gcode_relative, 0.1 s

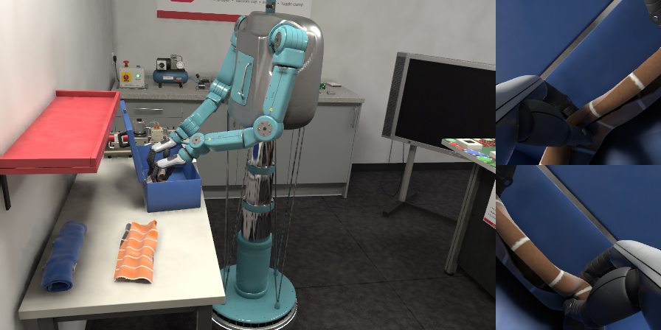R 443 -78 56, 22 1 -98, 97 7 22, 1, tips 16 40 123, 21 56 124, 4 56 125. L 443 91 56, 22 -1 -98, -97 5 -22, 0, tips 16 -46 125, 21 -62 126, 5 -61 126. Base. Camera 646 1627 768, -31 -87 -37, -95 31 6

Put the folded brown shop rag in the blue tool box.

T1 G91 G1 X-3.4 Y-0.2 Z-3.1 A-0.1 B1.6 C0.0 S0.0
T2 G91 G1 X-3.5 Y-0.3 Z-3.1 A0.0 B1.6 C-0.2 S0.0
